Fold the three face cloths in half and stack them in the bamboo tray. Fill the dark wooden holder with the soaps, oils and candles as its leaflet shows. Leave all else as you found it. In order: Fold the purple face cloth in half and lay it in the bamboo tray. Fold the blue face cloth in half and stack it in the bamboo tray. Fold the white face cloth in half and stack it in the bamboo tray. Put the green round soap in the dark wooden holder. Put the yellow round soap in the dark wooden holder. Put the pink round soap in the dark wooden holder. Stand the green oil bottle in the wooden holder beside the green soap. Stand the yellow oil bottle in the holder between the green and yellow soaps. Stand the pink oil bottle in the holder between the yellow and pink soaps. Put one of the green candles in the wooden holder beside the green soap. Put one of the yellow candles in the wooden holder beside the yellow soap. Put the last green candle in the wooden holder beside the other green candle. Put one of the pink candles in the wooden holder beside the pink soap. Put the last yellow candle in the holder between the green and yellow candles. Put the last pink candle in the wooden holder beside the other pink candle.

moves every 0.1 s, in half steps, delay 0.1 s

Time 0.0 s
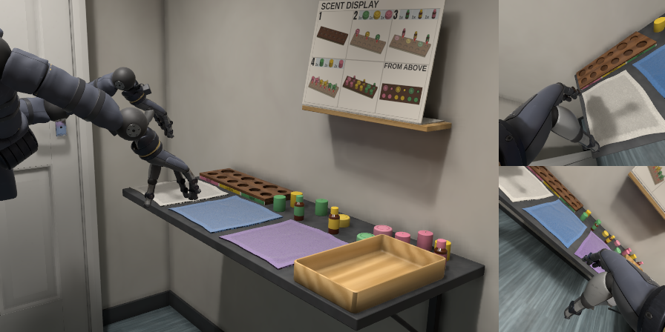C513 R451596572500600500574500567096t515488623i521606624m504606625r487607622l472604602e373511521 L424583706500600500426500433096t515512623i521394624m504394625r487393622l472396602e338563724

hold
B500500498
B501500494
B501500488
B502500481
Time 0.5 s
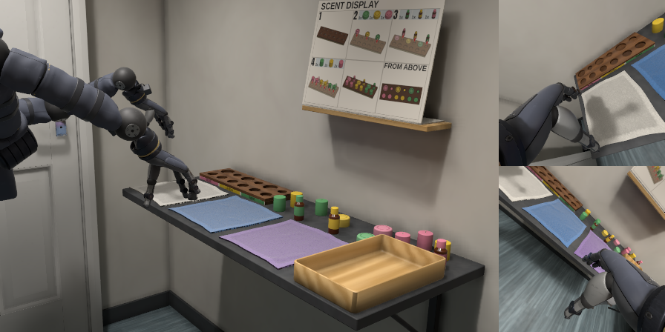C513 R451596570500600500575500566096t515488623i521606624m504606625r487607622l472604602e371511521 L426583704500600500425500434096t515512623i521394624m504394625r487393622l472396602e340563723

B502500475
R499500497 L501500498 B503500469
B504500464
B504500458
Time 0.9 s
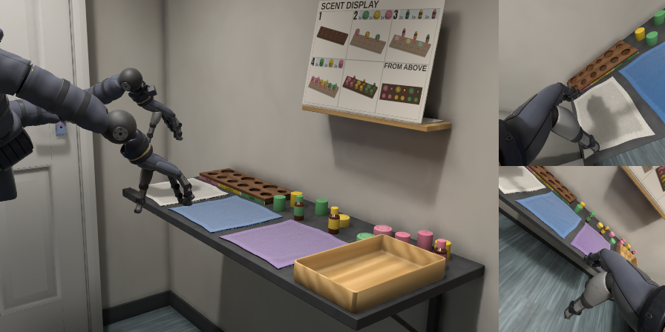C513 R447596557500600500581500559096t515488623i521606624m504606625r487607622l472604602e364511516 L435583693500600500419500441096t515512623i521394624m504394625r487393622l472396602e351563720

L501500498 B504500453
B505500448
B506500443
R498500499 B506500438
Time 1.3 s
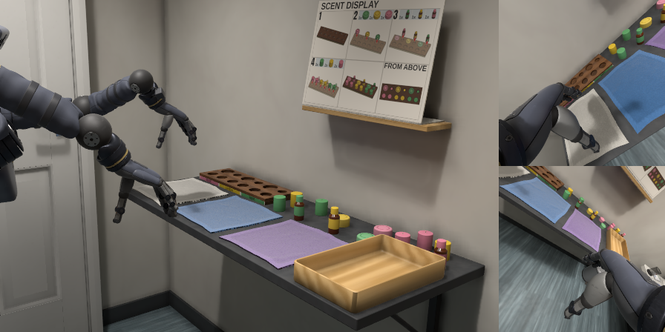C513 R440596539500600500588500547096t515488623i521606624m504606625r487607622l472604602e354511510 L446583676500600500412500453096t515512623i521394624m504394625r487393622l472396602e364563715

B506500435
B507500431
L498498499 B507500427
B508499424
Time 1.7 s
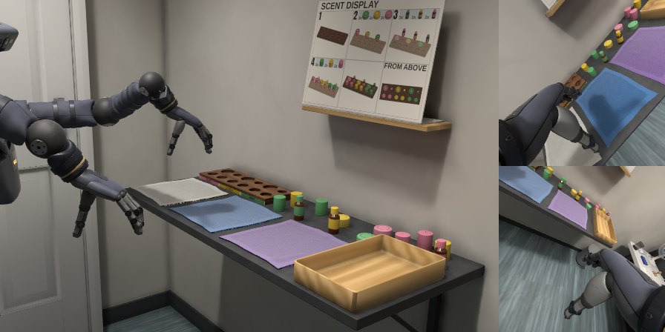C513 R425596515500600500596500529096t515488623i521606624m504606625r487607622l472604602e335511504 L459583648500600500404500471096t515512623i521394624m504394625r487393622l472396602e385563703

B508499422
B508499420
B508499418
R498498499 L498500499 B508499416
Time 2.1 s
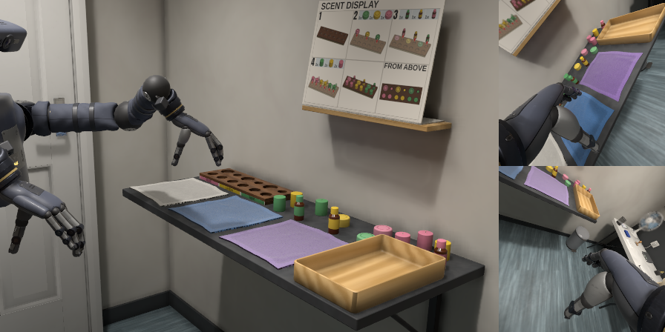C513 R398596488500600500600500502096t515488623i521606624m504606625r487607622l472604602e305511502 L466583607500600500400500498096t515512623i521394624m504394625r487393622l472396602e412563677

B508499415
B508499415
B509499415
B509499416
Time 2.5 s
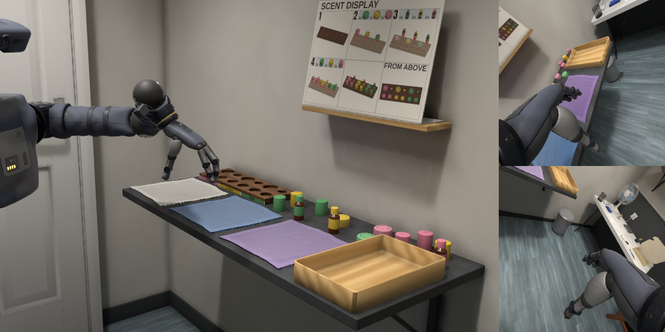C513 R370596472500600500598500479096t515488623i521606624m504606625r487607622l472604602e286511506 L463584572500600500402500521096t515512623i521394624m504394625r487393622l472396602e425563656

B508499417
B508499418
B508499420
B507499422
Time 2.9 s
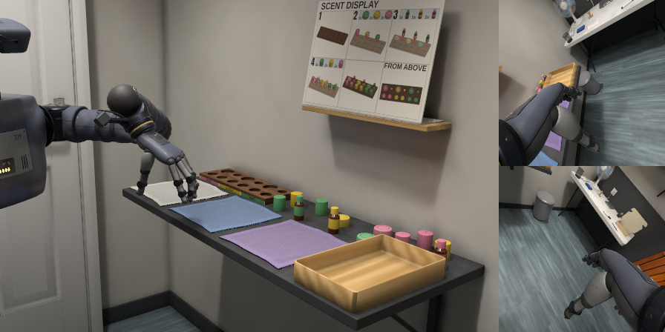C513 R331596461500600500588500452096t515488623i521606624m504606625r487607622l472604602e258511519 L449583531500600500412500548096t515512623i521394624m504394625r487393622l472396602e437563619

B507499425
B507499428
B507499431
B506499435
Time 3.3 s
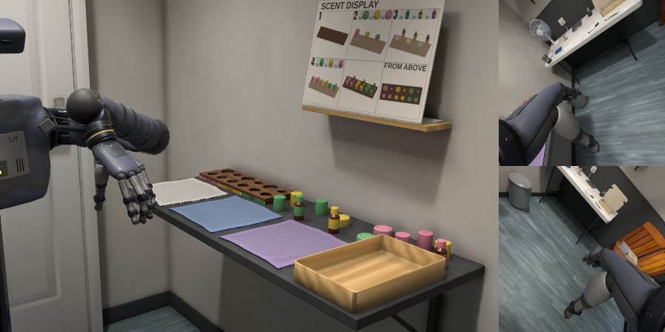C513 R300596461500600500575500434096t515488623i521606624m504606625r487607622l472604602e241511534 L430584503500600500425500566096t515512623i521394624m504394625r487393622l472396602e438563591

B506499439
R502500501 L502498501 B505499444
B505499448
B504499453
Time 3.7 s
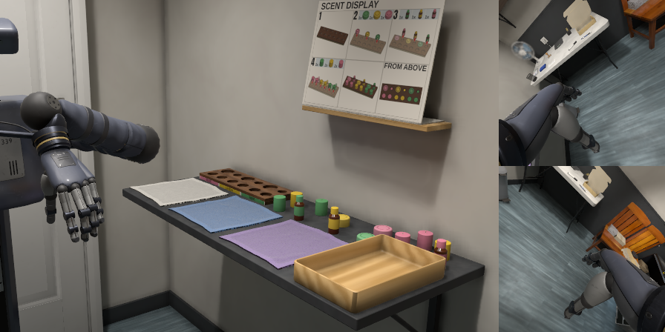C513 R278596465500600500564500423096t515488623i521606624m504606625r487607622l472604602e232511544 L413583486500600500436500577096t515512623i521394624m504394625r487393622l472396602e435563574

L502500501 B504499459
B504500465
B503500470
R503500499 L502500501 B502500475
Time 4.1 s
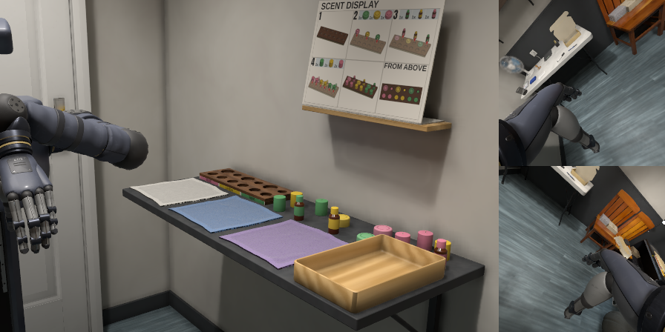C513 R261596471500600500553500416096t515488623i521606624m504606625r487607622l472604602e225511557 L398583474500600500446500584096t515512623i521394624m504394625r487393622l472396602e430563556

L501500503 B501500481
B501500487
R503498499 L503500502
B502500501
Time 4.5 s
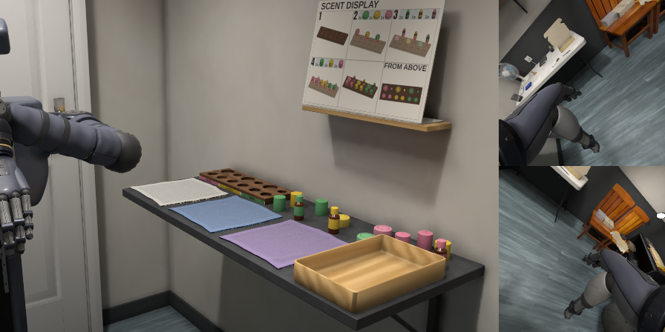C513 R256596473500600500550500413096t515488623i521606624m504606625r487607622l472604602e223511560 L392583471500600500450500587096t515512623i521394624m504394625r487393622l472396602e428563552

B506500509
R500500500 B512500518
B518500528
R505502496 B524500538
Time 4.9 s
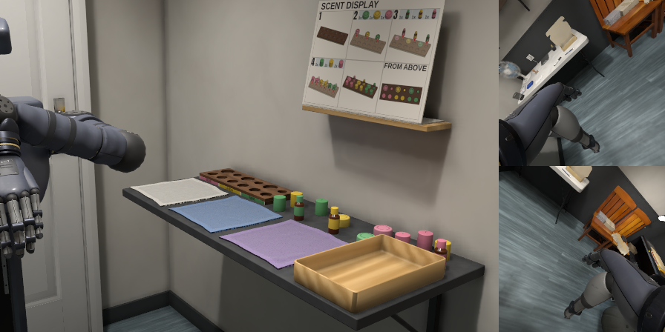C513 R264596466500600500554500416096t515488623i521606624m504606625r487607622l472604602e228511552 L400583470500600500446500584096t515512623i521394624m504394625r487393622l472396602e433563552

L506502499 B529501547
B534502555
B539502560
R504498501 B544503565
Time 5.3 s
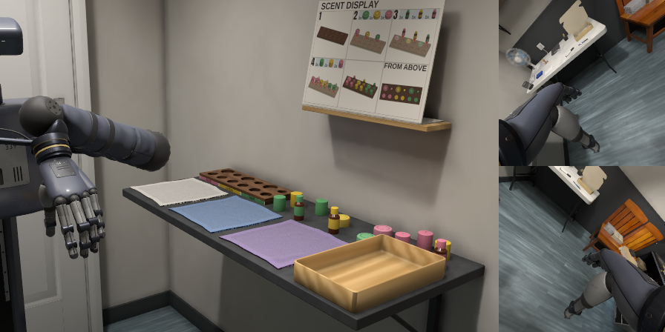C513 R294596446500600500566500425096t515488623i521606624m504606625r487607622l472604602e246511525 L429583471500600500434500575096t515512623i521394624m504394625r487393622l472396602e448563557

B547503571
L504502501 B550504576
B553504579
B555504581
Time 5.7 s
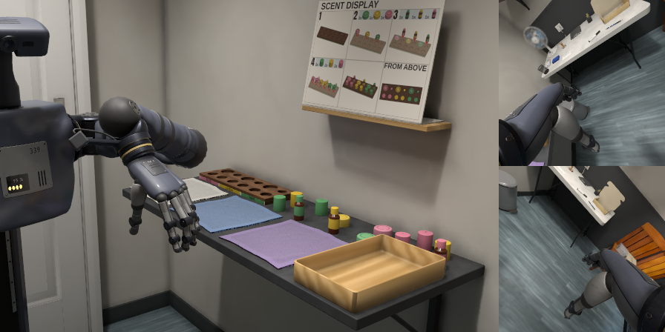C513 R344596425500600500581500441096t515488623i521606624m504606625r487607622l472604602e279511492 L470583480500600500419500559096t515512623i521394624m504394625r487393622l472396602e469563568

B555505581
R502500501 L501498503 B556505583
B556505581
B555505578
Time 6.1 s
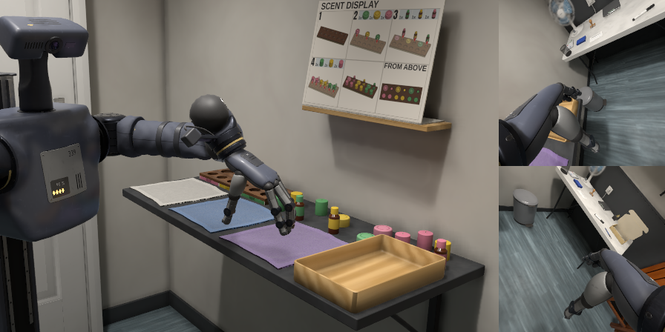C513 R404596416500600500593500463096t515488623i521606624m504606625r487607622l472604602e324511464 L512583500500600500407500537096t515512623i521394624m504394625r487393622l472396602e490563585

B553505576
L499500502 B551504572
B548504567
R497498501 B544504563
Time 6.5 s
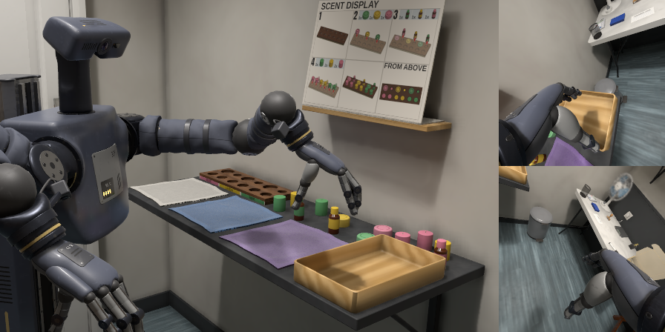C513 R459596421500600500599500485096t515488623i521606624m504606625r487607622l472604602e370511450 L545584527500600500401500515096t515512623i521394624m504394625r487393622l472396602e504563605

B540503557
L497498501 B536503549
R496498499 B531502543
B525502535
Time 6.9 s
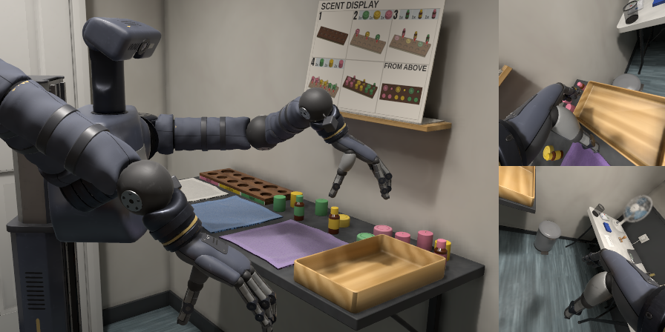C513 R497596432500600500600500501096t515488623i521606624m504606625r487607622l472604602e404511446 L565584551500600500400500499096t515512623i521394624m504394625r487393622l472396602e511563621

B520502527
L497496498 B514501520
R496500499 B508501511
R494500498 L496498495
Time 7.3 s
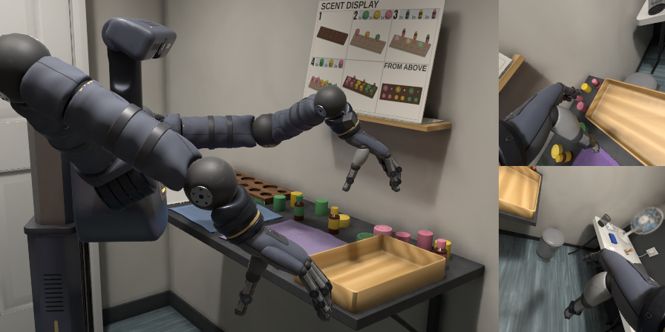C513 R511596437500600500600500507096t515488623i521606624m504606625r487607622l472604602e417511446 L571584560500600500400500493096t515512623i521394624m504394625r487393622l472396602e513563627

hold
hold
L501500503
hold
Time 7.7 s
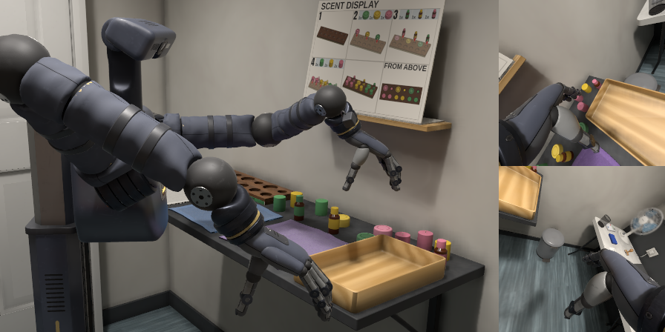C513 R510596437500600500600500508096t515488623i521606624m504606625r487607622l472604602e418511446 L571583560500600500400500492096t515512623i521394624m504394625r487393622l472396602e514563627

hold
hold
hold
hold
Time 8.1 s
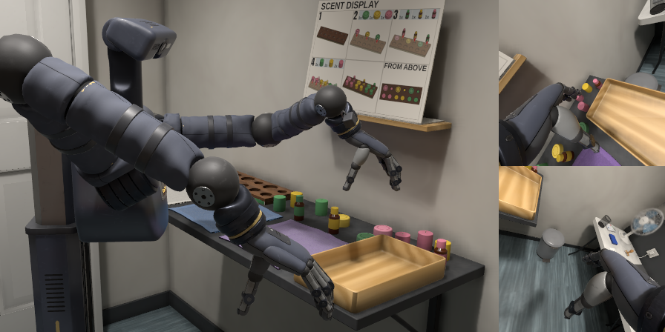C513 R511596438500600500600500508096t515488623i521606624m504606625r487607622l472604602e418511446 L571583560500600500400500492096t515512623i521394624m504394625r487393622l472396602e514563627

L494502508500506500500t500499501i500502501m500502500r500502500l500501501 B500500500
L487506515500512500500t500494502i500503501r500504500l500503501
L481508521500514500500t500498501m500503500r500503500l500502501
L479510524500518500500t500489502i500503501m500503500r500504500l500502501
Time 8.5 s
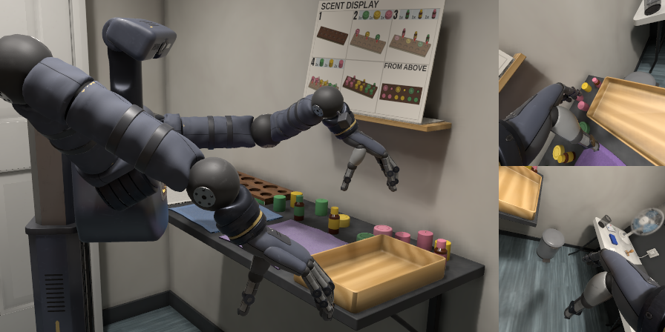C513 R511596438500600500600500508096t515488623i521606624m504606625r487607622l472604602e418511446 L569584563500600500400500499096t515508624i521397625m504396625r488397622l472398603e513565632

L475512529500520500500t500484503i500506502m500504501l500501501
L473512533500522500500t500497500i500504500m500501500r500504500
L470512533499524502500t500495501i500504501m500502500l500502501
L468514536499526502500t500507498i500498499m500502499r500503500l500501500
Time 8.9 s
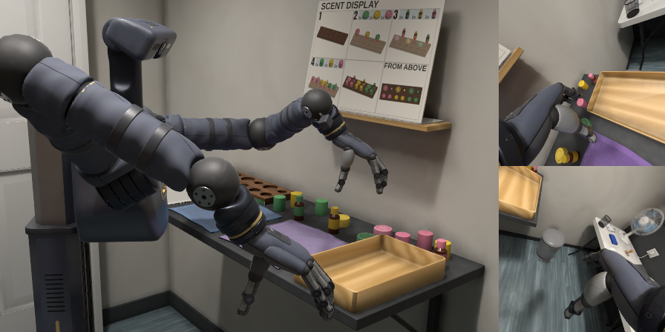C513 R511596438500600500600500508096t515488623i521606624m504606625r487607622l472604602e418511446 L564587569500600500401500514084t515500626i521402626m504399626r488400622l472399604e511568640

L467516538500528500500t500503499i500501499m500504500r500502500l500503501
L466514540500530500500i500502499m500505500r500504500l500501500
L465516541502530501500t500501498i500503499m500505500l500503502
L465516541499530502500t500496500i500502500m500502500r500504500l500504502
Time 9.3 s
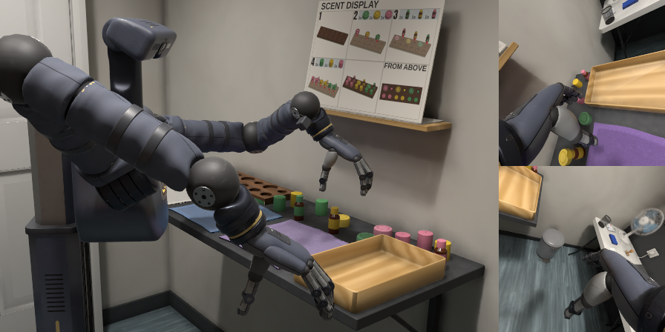C513 R511596438500600500600500508096t515488623i521606624m504606625r487607622l472604602e418511446 L556591578501600500407500537084t515503625i521404625m504404625r488404622l472402605e504574656

L466516540499530502500t500479501i500510501m500506500
L466516540500530500500t500495500i500505500m500504500r500504500l500501501
L466514540500528500500t500492500i500505500l500502501
L467514538501528503500t500505499i500500499m500503500r500503500l500504502
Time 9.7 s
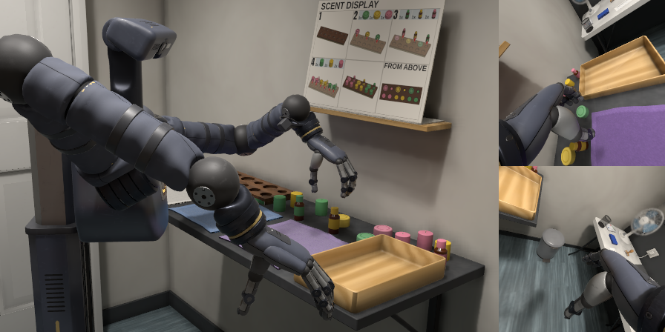C513 R511596438500600500600500508096t515488623i521606624m504606625r487607622l472604602e418511446 L548594587501600500418501557068t515492625i521411626m504409625r488408622l472405607e495579667

L470514537499526502500t500498500i500502500r500502500e460508541
L471514536500524500500t500491499i500506500m500504500r500504500l501504501e461504539
L473512533500524500500t499500500i500502500m500501500
L475512529499522502500t500494500i500505500m500503500r500504500l500503500
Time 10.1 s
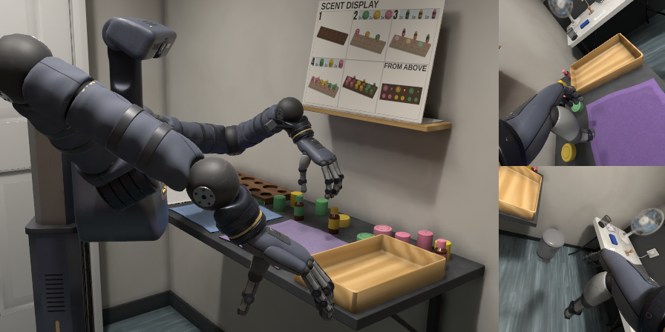C513 R511596438500600500600500508096t515488623i521606624m504606625r487607622l472604602e418511446 L542597595501600500431500572059t515487624i521415625m504412625r488412621l473411609e487580676

L479510524499518502500t500504500i500499500m500503500
L481510521502516501500t500500499i500502500m500504500r500504500l500503500
L484506516502512501500t500499500i500502500m500501500
L489504512500508500500t500492500i500505500m500501500
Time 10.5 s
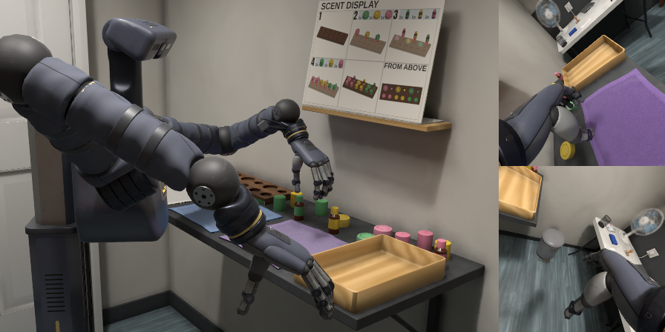C513 R511596438500600500600500508096t515488623i521606624m504606625r487607622l472604602e418511446 L538599600500600500440500580058t515489624i521417625m504415625r488416621l473414609e482581680

L496502507t500501500i500501500m500502500
L499502502500502500500i500499500
L500500500
Lt500502500
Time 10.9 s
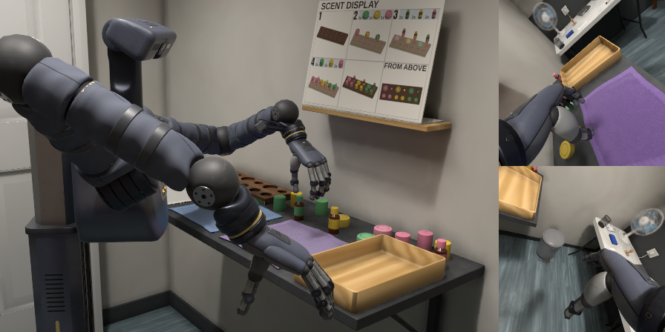C513 R511596438500600500600500508096t515488623i521606624m504606625r487607622l472604602e418511446 L537599601500600500442500581057t515489624i521417625m504417625r488417622l473414609e481582680

hold
R502500501
R504500505502500497500
R509498508506500494500
R514498512507500493500e501508491
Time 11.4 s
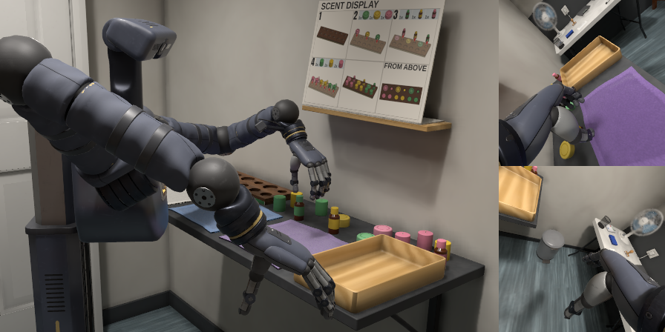C513 R512596438501600501600498508096t515488623i521606624m504606625r487607622l472604602e418511445 L538599601500600500442500581057t515489624i521417625m504417625r488417622l473414609e481582680

R519498515511500491500e504508491
R523496520513500487500e502514487
R529494522515502486500e500520483
R532492524518502483500e502524479
